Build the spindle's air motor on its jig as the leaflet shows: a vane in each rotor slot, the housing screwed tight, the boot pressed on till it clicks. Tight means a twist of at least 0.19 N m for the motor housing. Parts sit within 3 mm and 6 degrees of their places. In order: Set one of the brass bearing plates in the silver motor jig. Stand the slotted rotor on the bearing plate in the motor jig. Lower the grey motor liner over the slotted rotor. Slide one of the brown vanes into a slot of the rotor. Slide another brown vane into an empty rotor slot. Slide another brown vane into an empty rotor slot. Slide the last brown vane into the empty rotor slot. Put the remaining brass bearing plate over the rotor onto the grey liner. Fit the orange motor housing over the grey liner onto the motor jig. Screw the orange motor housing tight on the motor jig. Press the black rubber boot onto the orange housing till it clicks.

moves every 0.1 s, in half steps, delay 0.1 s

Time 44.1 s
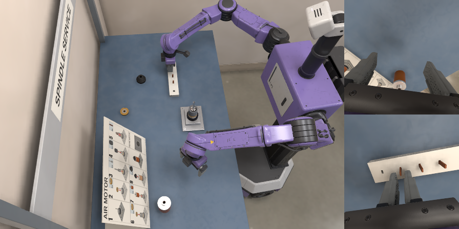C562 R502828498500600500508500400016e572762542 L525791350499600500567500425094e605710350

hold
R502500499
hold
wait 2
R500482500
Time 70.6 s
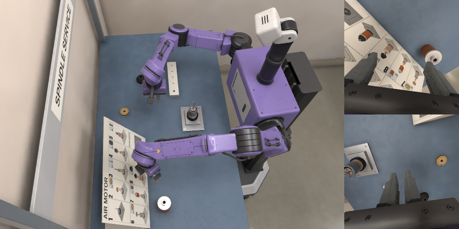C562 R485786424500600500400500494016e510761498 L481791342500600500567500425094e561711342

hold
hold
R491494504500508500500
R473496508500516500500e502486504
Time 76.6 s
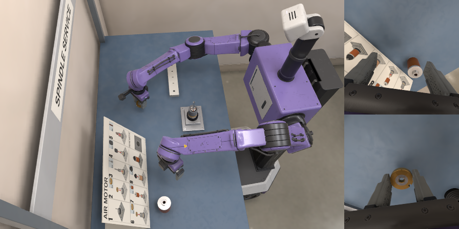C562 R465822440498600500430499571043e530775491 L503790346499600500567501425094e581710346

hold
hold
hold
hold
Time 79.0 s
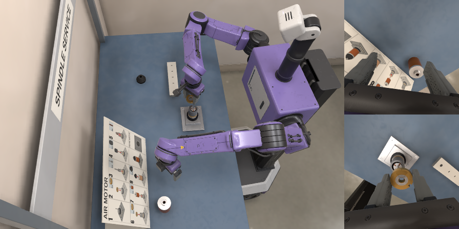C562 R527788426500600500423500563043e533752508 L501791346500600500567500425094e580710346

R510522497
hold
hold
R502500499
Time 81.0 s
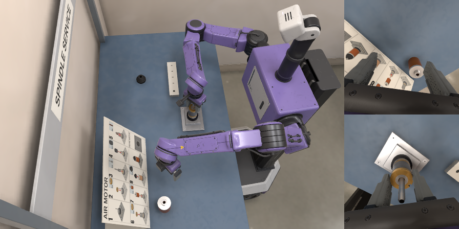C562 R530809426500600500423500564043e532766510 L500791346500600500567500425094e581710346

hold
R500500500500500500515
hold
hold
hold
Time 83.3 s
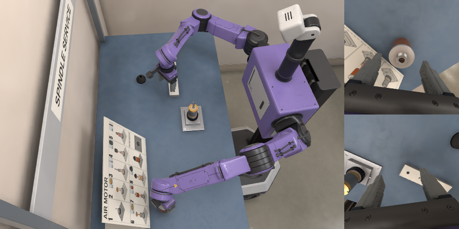C562 R496801456500600499434501575072e539765526 L496812317500600500567500425078e572726333

R415550576500512500500e504534503
R415548576500512500500e501528497
R416550575501512502500e499526494
R416552575501512502500e496526487
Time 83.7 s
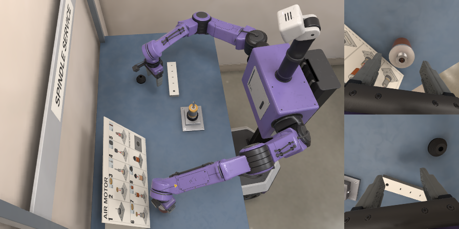C562 R480810470501600499441501581072e540771527 L496812317500600500567500425078e572726333

R421556571501512502500e493526481
R428558563501510502500
R450556544502508504500
R468546526
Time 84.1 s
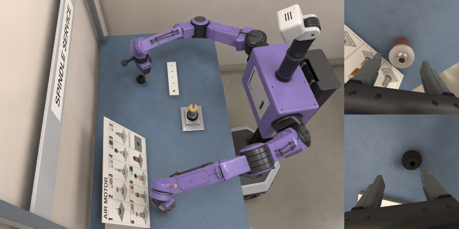C562 R466820483501600500447501585072e539775524 L496812317500600500567500425078e572726333

R485528510
R495512503
R499502498
hold
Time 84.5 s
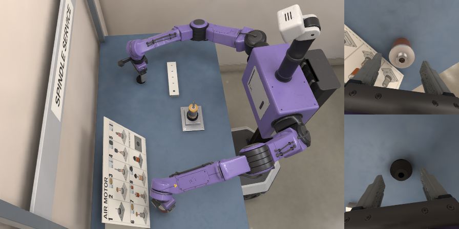C562 R462827487500600500448500586072e538777522 L496812317500600500567500425078e572726333

hold
L503518501
L504536503
L504552503
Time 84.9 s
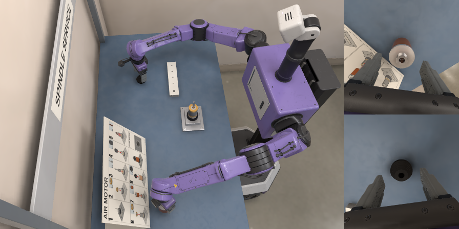C562 R462827487500600500448500586072e538777522 L496812317500600500567500425078e572726333

L501550502500498500500
L500536500
L500520500
hold
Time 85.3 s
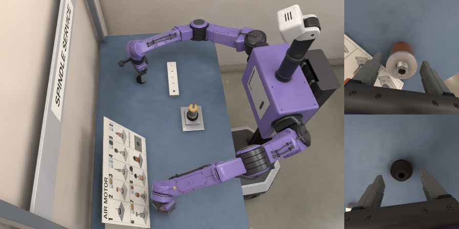C562 R462827487500600500448500586072e538777522 L496821317500600500567500426078e570730333

hold
hold
L500500500500500500460
L500500500500500500460
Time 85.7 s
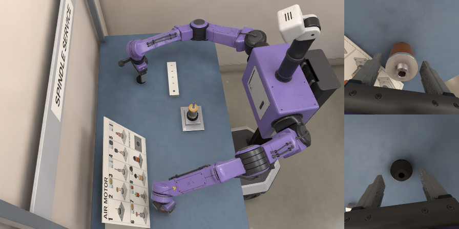C562 R462827487499600500448500586072e538777522 L496822317500600500567500426078e570730333

L502498499500500500460
L500500500500500500490
L500500500500500500490
L500500500500500500490
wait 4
L504478513
L510458531e518468505
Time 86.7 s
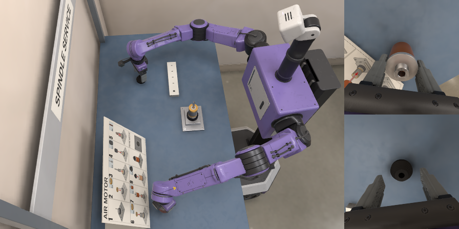C562 R462827487499600500448500586072e538777522 L496822317500600500567500426056e570730333

L518438560500496500500
L527430585500494500500
L533432602500492500500
L535436610499492498500
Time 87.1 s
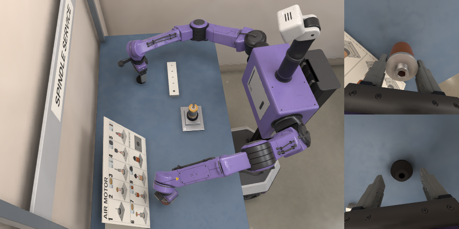C562 R462827487500600500448500586072e538777522 L499813326500600500569500427056e574722336

L537444615501492497500
L537448615501492497500
L538452617502492499500
L538452617500492500500e534458552
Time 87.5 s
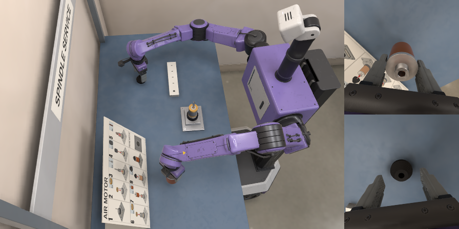C562 R462827487500600500448500586072e538777522 L506801349500600500573500431056e582708349

L537452620500492500500
L536452618502492499500
L536452618502492499500
L536452618502492499500
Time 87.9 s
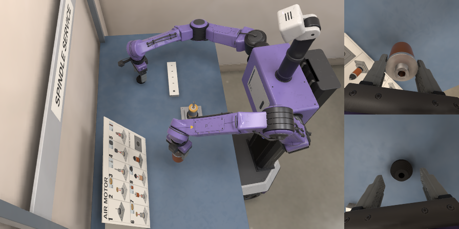C562 R462827487500600500448500586072e538777522 L512794368500600500576500435056e587703357

L536452618500492500500
L539452619500492500500
L539452619502492499500
L537452620502492499500e522494536
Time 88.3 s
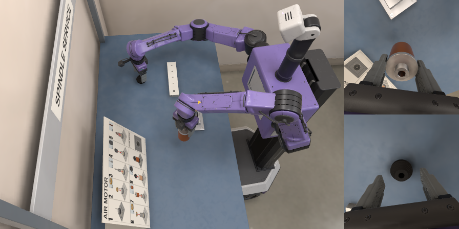C562 R462827487500600500448500586072e538777522 L519785390500600499579500439056e594698368

L536452618501492497500e507500514
L535454616500492500500e494504501
L534466608502492499500e485506501
L530480599502494499500e478508504
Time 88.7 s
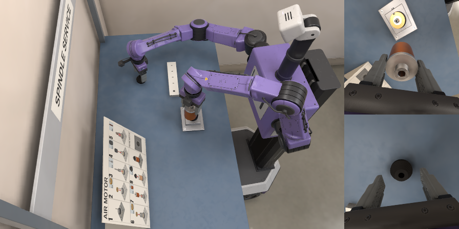C562 R462827487500600500448500586072e538777522 L525777411500600499582499443056e596698373

L523502571502496499500e473512500
L514524544e471512494
L507548519e473514495
L501564506e477512502
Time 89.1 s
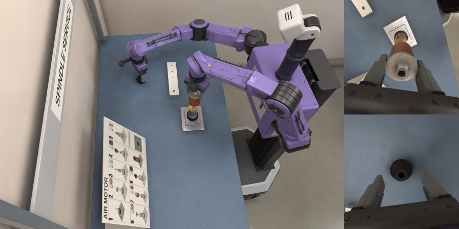C562 R462827487499600500448500586072e538777522 L530776426500600499584499445056e592700374

L500570500e479512508
L500564500e482510509
L502540499e489506505
L502518499
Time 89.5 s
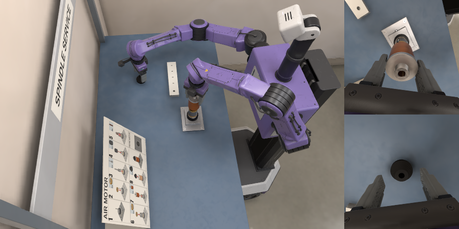C562 R462827487499600500448500586072e538777522 L530790426501600500584499445056e587702375

hold
hold
hold
L501504502
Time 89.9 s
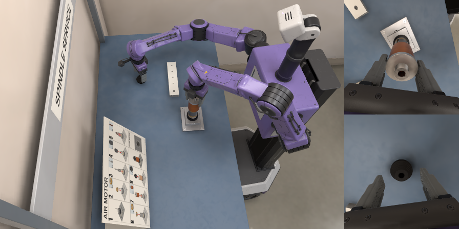C562 R462827487499600500448500586072e538777522 L530791426500600500584500445056e587702375

L499512503
L498520501
L500524500
L502530499
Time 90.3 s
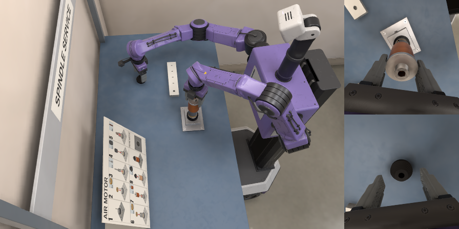C562 R462827487500600500448500586072e538777522 L530794427501600500584500445056e586703375

L500536500
L499538498
L500540500
L502540499
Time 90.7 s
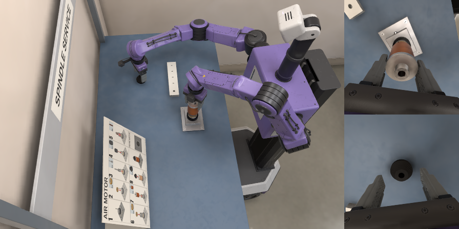C562 R462827487499600500448500586072e538777522 L530801427501600500584500445056e584704377

L502538499
L502532499
L500522500
L500512500
